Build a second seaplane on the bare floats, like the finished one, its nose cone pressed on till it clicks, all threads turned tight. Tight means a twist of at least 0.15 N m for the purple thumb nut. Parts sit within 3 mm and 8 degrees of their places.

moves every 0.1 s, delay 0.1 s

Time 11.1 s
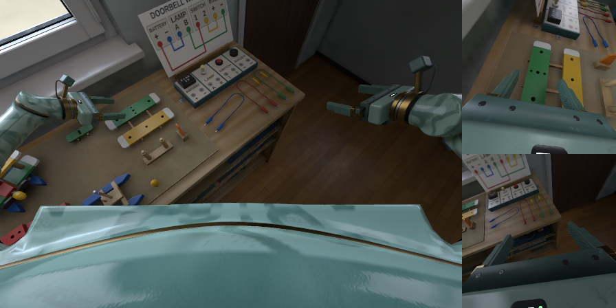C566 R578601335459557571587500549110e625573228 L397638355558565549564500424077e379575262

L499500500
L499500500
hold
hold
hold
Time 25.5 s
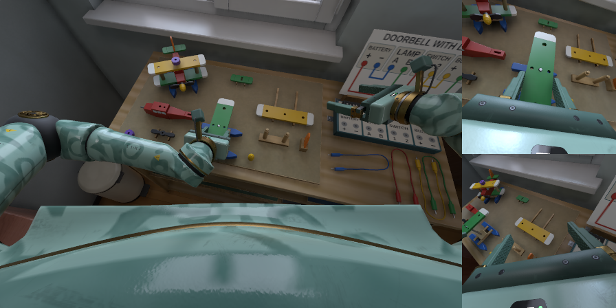C566 R578600335459557571587500549110e625572228 L489624321519564575597501475055e408575290

hold
L500501499
L501501499500500500500
hold
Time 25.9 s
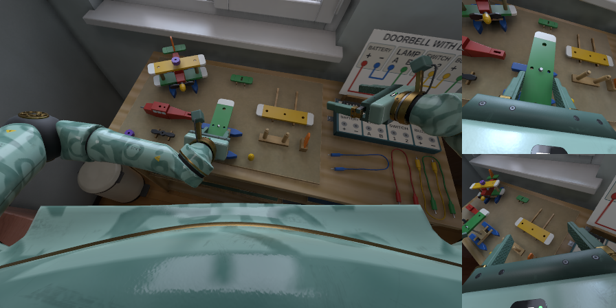C566 R578600335459557571587500549110e625572228 L489624322519563575597501475055e408575290

L501501500
L500500501
hold
L499500500
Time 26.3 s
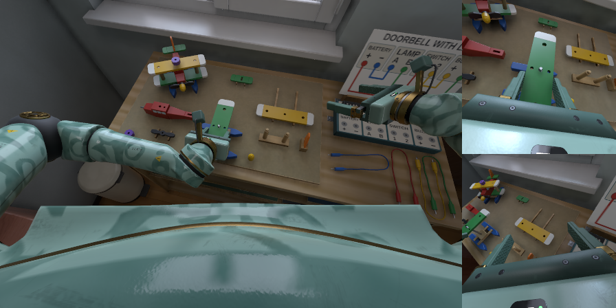C566 R578600335459557571587500549110e625572228 L489625322519563575597501475055e408575290

L499500500
L500501499
hold
hold
L500499500
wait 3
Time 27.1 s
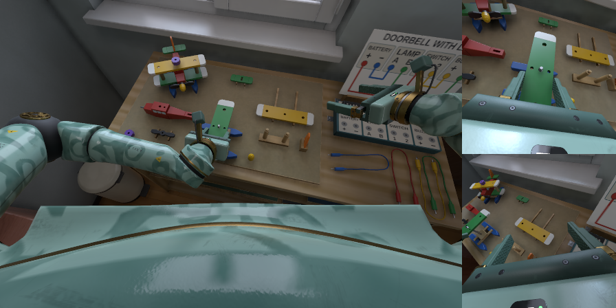C566 R578600335459557571587500549110e625572228 L489625321519563575597501475055e408576290

hold
L499499499
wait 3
L500505500
L500512500
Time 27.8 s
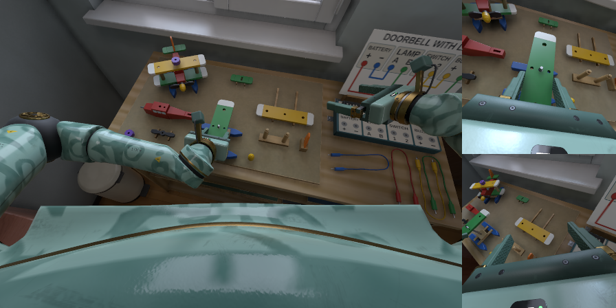C566 R578600335459557571587500549110e625572228 L489625321519563575597501475055e408575290

L500518500
L500521499
L500519499
L500514499
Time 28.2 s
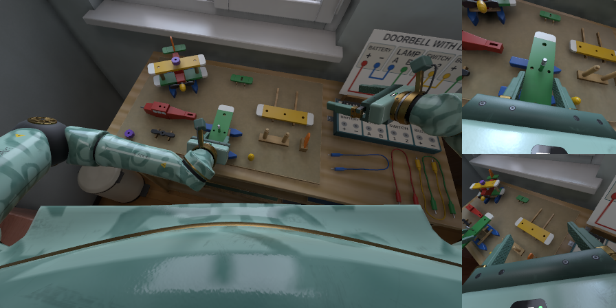C566 R578600335459557571587500549110e625572228 L489633321519563575597501475055e409578289

L499508500
L499505500
L499504500
L500503499e502499501
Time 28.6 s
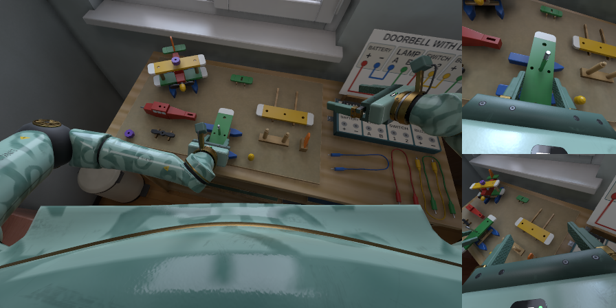C566 R578600335459557571587500549110e625572228 L489637322519563575597501475055e409579288

Le502498502
L500500500
hold
hold
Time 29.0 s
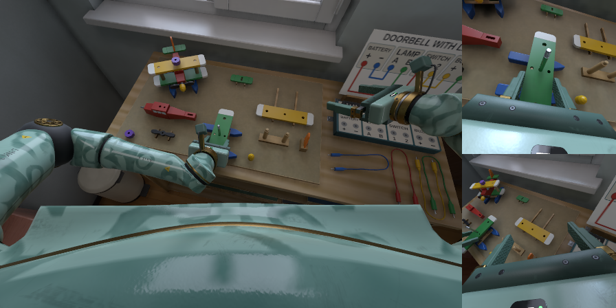C566 R578601335459557571587500549110e625572228 L489638321519563575597501475055e410579289

L500502500
L500504500
L500506499
L500506499
L500504499
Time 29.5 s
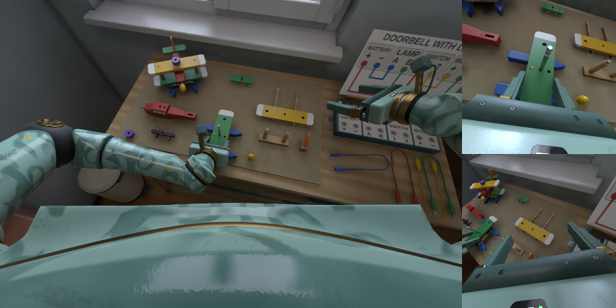C566 R578600335459557571587500549110e625572228 L489640322519563575597501475055e410579289

L500502500500500500515
L500501500
hold
hold
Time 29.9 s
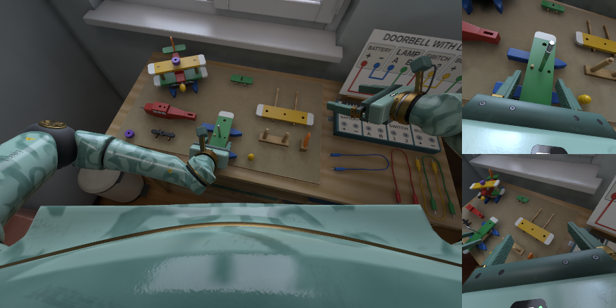C566 R578600335459557571587500549110e625572228 L489641321519563575597501475070e411580288

L500499500
L499493498
L499485496
L499477495
L499471495
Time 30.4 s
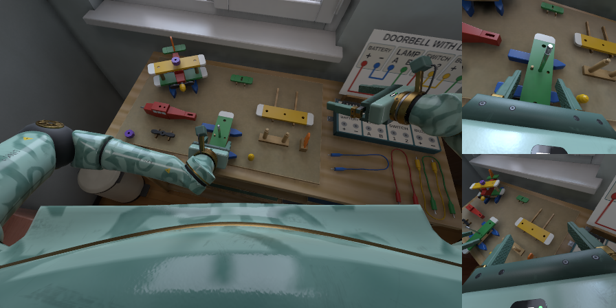C566 R578601335459557571587500549110e625572228 L488638321519563575597501475070e410579288

L499465496
L499461498
L500462500e496489506
L500465500e498490507
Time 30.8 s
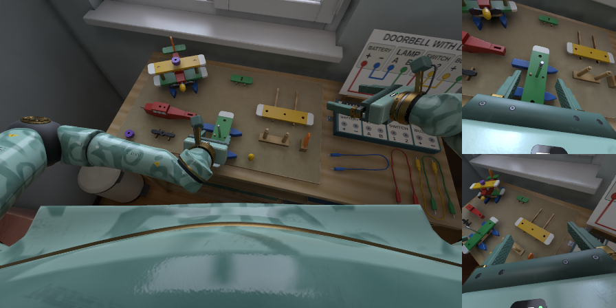C566 R578601335459557571587500549110e625572228 L488624319519564575597501475070e407576289

L500474500
L500482500
L500491500
hold
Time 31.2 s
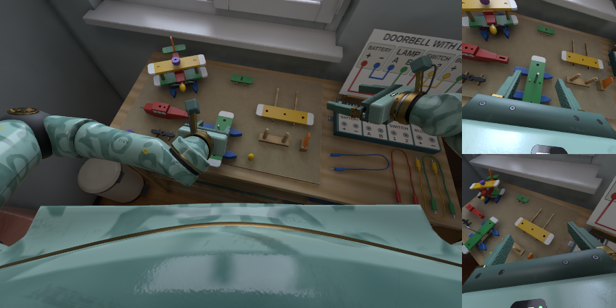C566 R578600335459557571587500549110e625572228 L488612319519564575597501475070e406573291

hold
hold
hold
L494503505502497498500
L486506513503494496497
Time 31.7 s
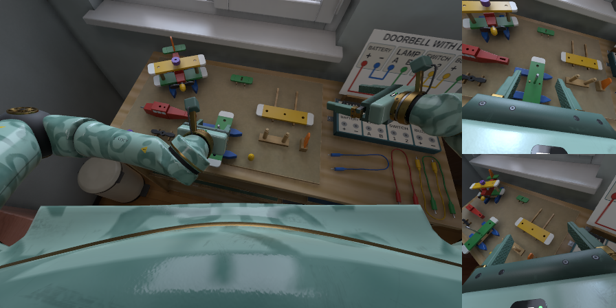C566 R578600335459557571587500549110e625572228 L488611320519563575597500476070e406573291

L476509522505489494500
L468511529508485492493
L461510534512479490500
L457508536514474490496
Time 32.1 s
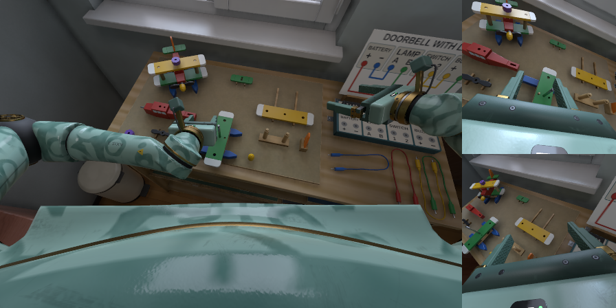C566 R578600335459557571587500549110e625572228 L477616330510554583599492493060e401573288

L457507534511470492500e505517489
L460507530506468495500e515519493
L467507523498467498500
L471507516492466499500
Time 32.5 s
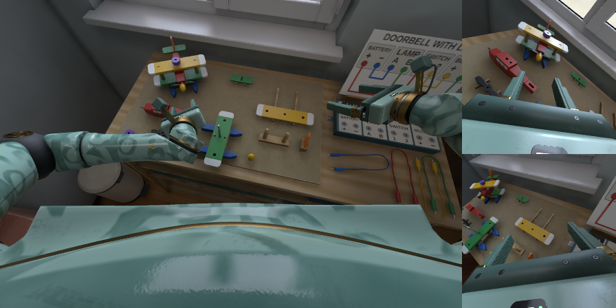C566 R578600335459557571587500549110e625572228 L460619344477544587592480534056e401580283

L474507512489467499500
L475507511488467499500
L475508511488467499500
L476510511489469499500
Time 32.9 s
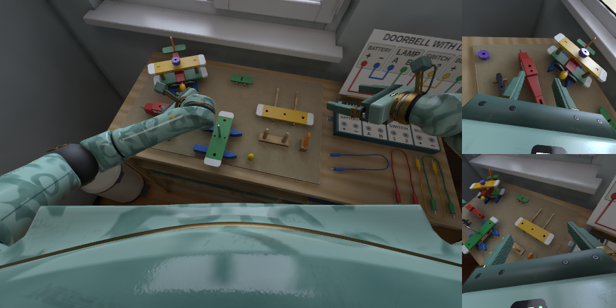C566 R578600335459557571587500549110e625572228 L448622350441556558564488576056e416589281

L476513513490473499500
L477515514492478498500
L481513513495484498500
L487509510497489498500
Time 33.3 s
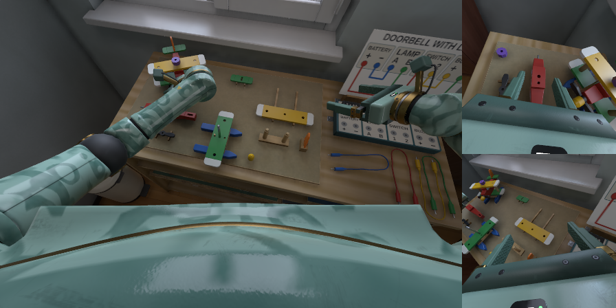C566 R578600335459557571587500549110e625572228 L438628356426563525532499595056e431588286

L494504505
hold
L500500500500500500500
hold
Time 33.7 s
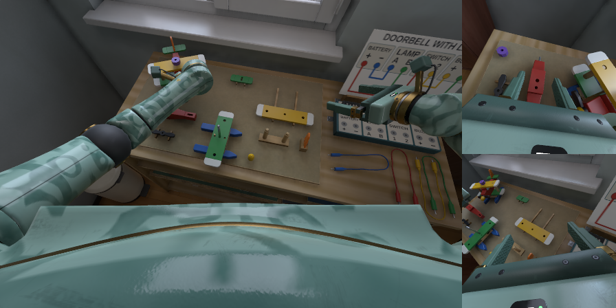C566 R578600335459557571587500549110e625572228 L435630358425564519525500597056e434585290

hold
hold
hold
L497508501
L494517502
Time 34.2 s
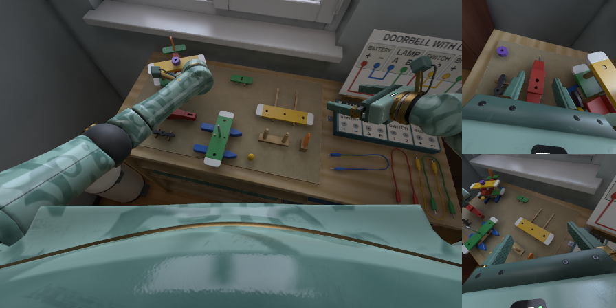C566 R578600335459557571587500549110e625572228 L435630358425564519525500597056e434585290

L493522502
L493523501500500499500
L494519501
L495513501
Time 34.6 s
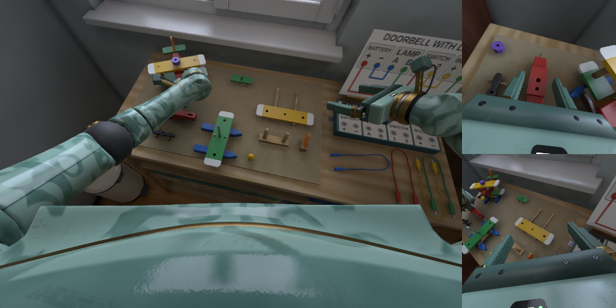C566 R578601335459557571587500549110e625572228 L433639359425564519525501597056e435584291

L498506501
hold
L500500499
L500500499500500500460
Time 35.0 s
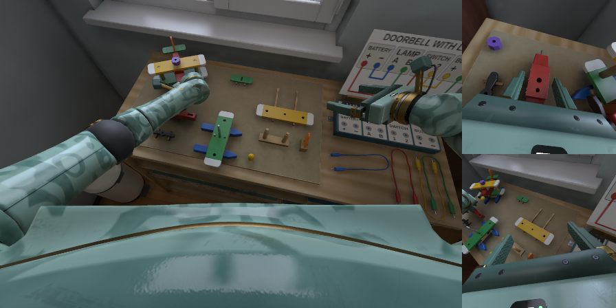C566 R578600335459557571587500549110e625572228 L432643360426564519525501597056e436583291

L500500499500500500460
L500499500500500500460
L500499500500500500490
L500499500500500500490
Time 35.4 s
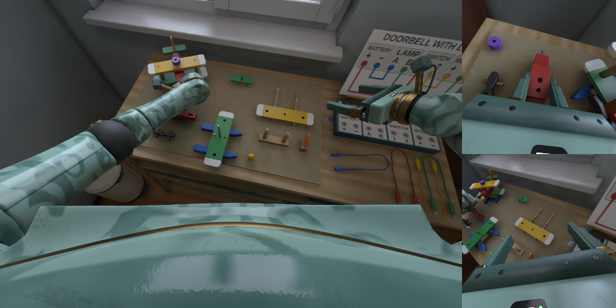C566 R578601335459557571587500549110e625572228 L431643360425564519525501597035e436583291

L500499500500500500490
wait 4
L501493499501503500500e489501498
L503486498502506500500
L505482497502513501500
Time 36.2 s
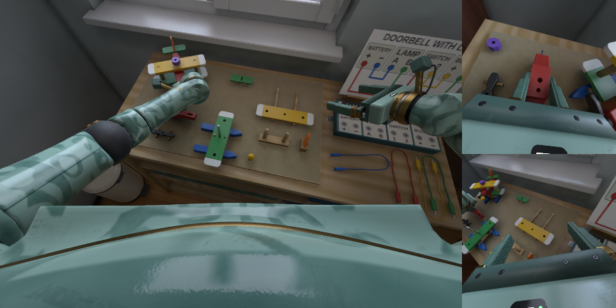C566 R578601335459557571587500549110e625572228 L432641359426564522528500596035e434583291

L508478497503520502500
L512475495505526502500
L515473494506530501500
L516476494506532500500
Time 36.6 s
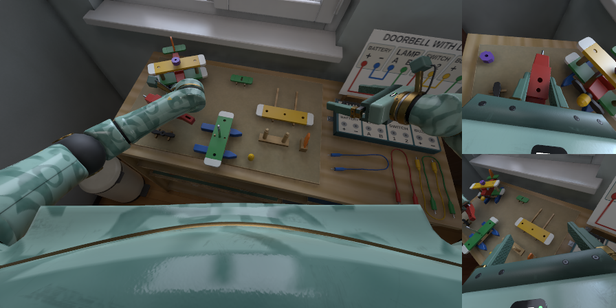C566 R578601335459557571587500549110e625572228 L436631358436561547557495582035e420587285

L516481495506532499500e453480493
L516486496506533498500e454474494
L516489496506533497500e456472493
L516490495506534497500
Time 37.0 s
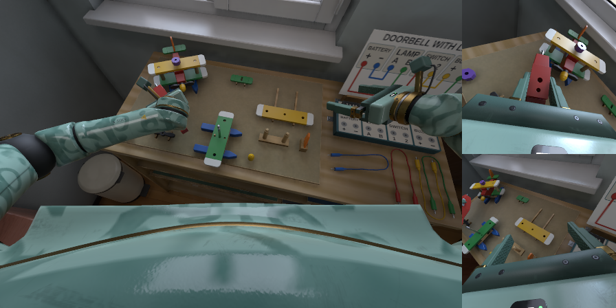C566 R578601335459557571587500549110e625572228 L443624355468556576588488546035e400580282

L517490494506535497500
L517490493506534496500
L517489492506534496500
L517489491506534496500
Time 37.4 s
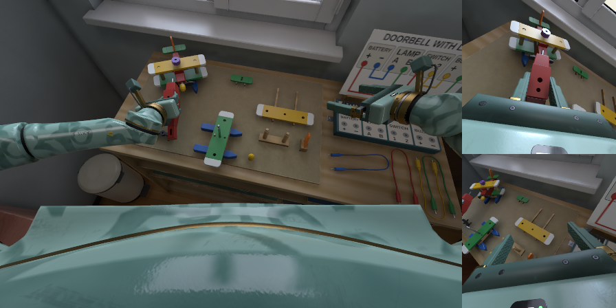C566 R578600335459557571587500549110e625572228 L451620352511550586598481498035e384568277

L517489490506535497500
L517489488505534498500
L517489487505535499500
L517490485503534503500
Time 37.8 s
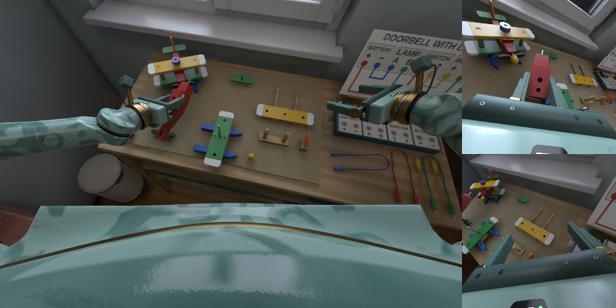C566 R578600335459557571587500549110e625572228 L458616347554542573584479450035e376559272

L516490483502534507500
L517489483502533509500
L516489482502533510500
L515489481502533511500e508479520
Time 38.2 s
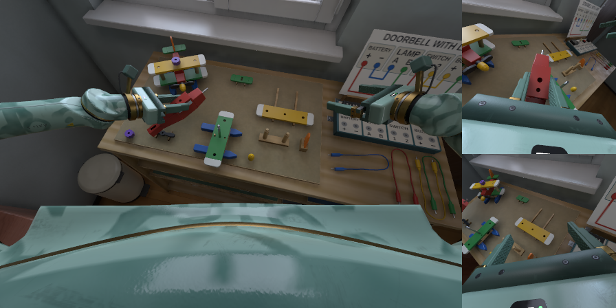C566 R578600335459557571587500549110e625572228 L465612339578547541552488415035e374552274

L514490481502533511500e511483520
L515492480502532511500e515485523
L516494480503531510500e518487524
L516499480503527508500e519491523
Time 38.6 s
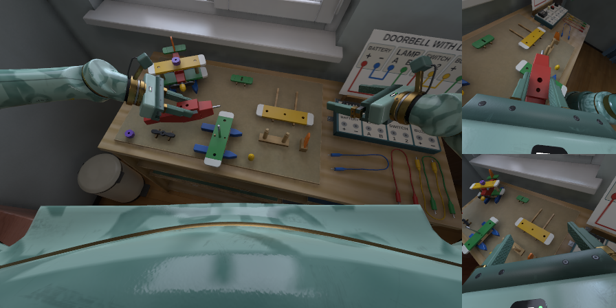C566 R578600335459557571587500549110e625572228 L471609330581559505509496401035e379544282

L515502483503523505500
L511503486503517503500
L508502490502511502500
L504501495501505501500
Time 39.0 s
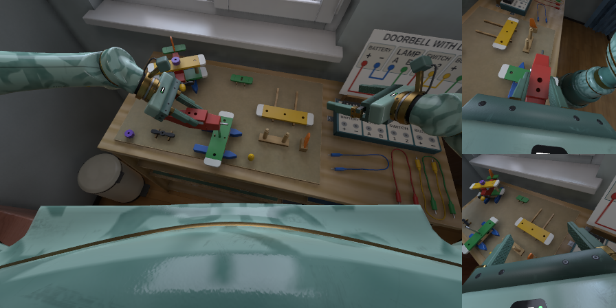C566 R578600335459557571587500549110e625572228 L477609323575564484479500402035e385542290

L502500498
L500499500500501500500
hold
hold
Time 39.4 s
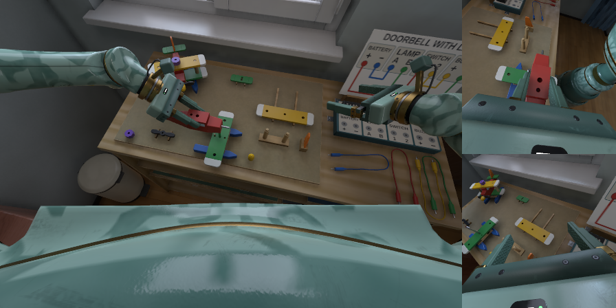C566 R578600335459557571587500549110e625572228 L478610323574565481475500403035e387542291

hold
L508500501
L516501503
L523501505
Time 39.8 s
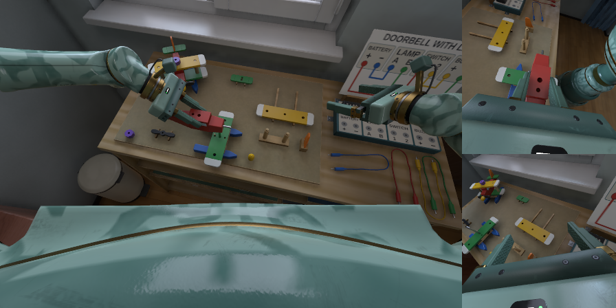C566 R578600335459557571587500549110e626572228 L480610323574565481475500403035e388542292

L527501506
L523502505501500500500
L516504503
L508506502
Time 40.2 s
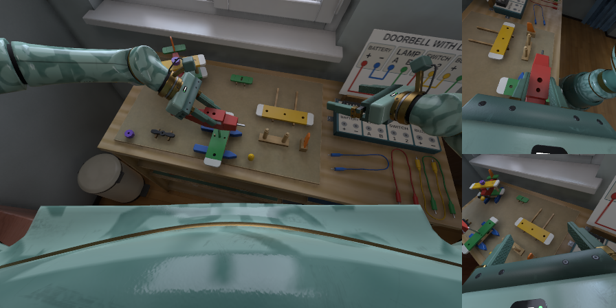C566 R578600335459557571587500549110e625572228 L490611325574565481475500403035e395544297

L503507500
L501505500
hold
hold
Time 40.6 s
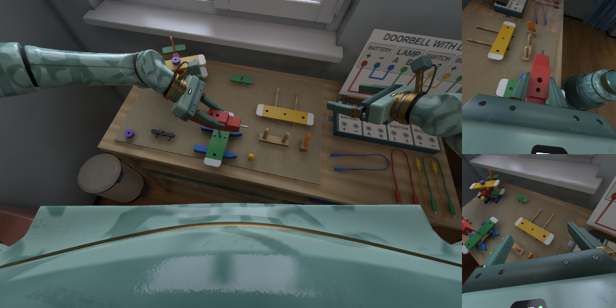C566 R578600335459557571587500549110e625572228 L491614326574565481475501403035e397546298

hold
L499499499
L499501499
L499502499
hold
L500500499
